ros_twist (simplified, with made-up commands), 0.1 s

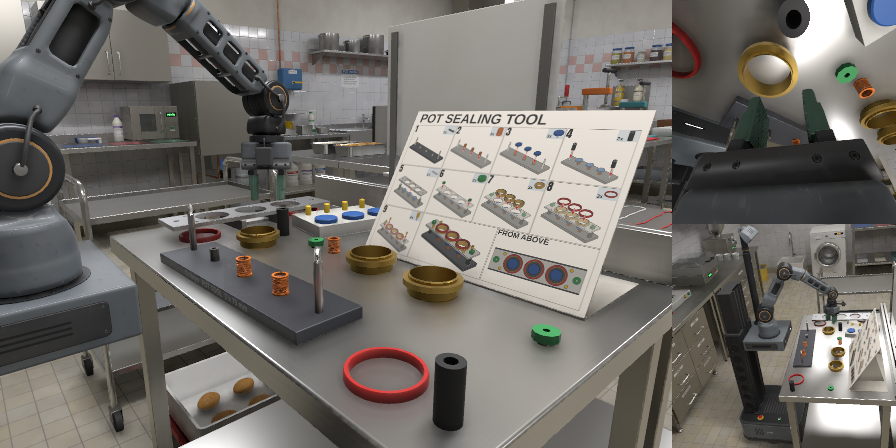R 490 58 105, -8 -8 -99, 79 -62 -1, 42. Base. Camera 24 -754 273, 60 76 -24, 78 -62 -1

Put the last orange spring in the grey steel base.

twist: {linear: {x: 0.094, y: -0.209, z: -0.050}, angular: {x: -0.13, y: 0.07, z: 0.21}}
gripper: {position: 0.042}
cmd_vel: {linear: {x: 0.000, y: 0.000}, angular: {z: 0.00}}
